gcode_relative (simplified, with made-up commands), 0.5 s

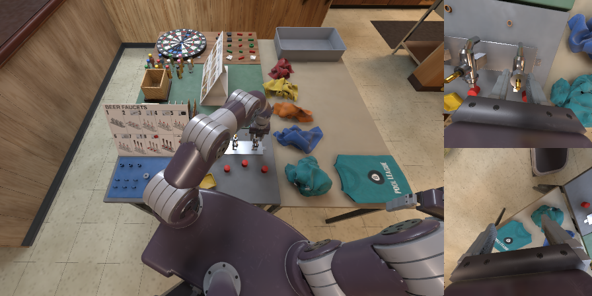R 323 -434 359, 0 0 -100, 0 100 0, 94. L 554 84 112, 2 0 -100, 36 -93 1, 37. Base. Head 25 60. Camera 4 26 918, 45 21 -87, 42 -91 0

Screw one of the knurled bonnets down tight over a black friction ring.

T2 G91 G1 X0.4 Y0.2 Z0.8 A-0.5 B0.4 C61.4 S37.1
